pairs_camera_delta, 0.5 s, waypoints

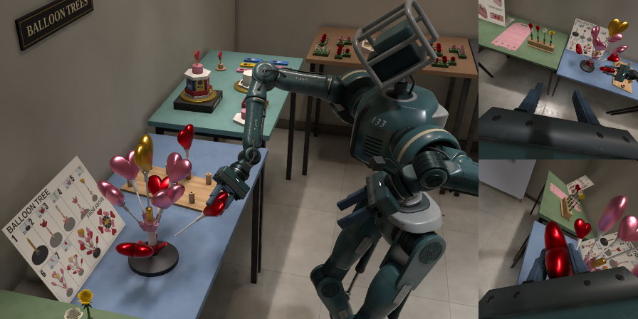R -73 144 1712, -51 72 -47, -68 -67 -30, 36. L 232 120 1243, -78 48 41, 14 -50 85, 57. Base. Camera 1217, 1 -86 -51

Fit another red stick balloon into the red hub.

R: position x=-13 y=+18 z=-3 rotation rx=+0.6 ry=-1.6 rz=+1.6 grip=-2 | L: position x=+0 y=+0 z=+0 | base forward=+0 left=+0 turn_left=+0.0
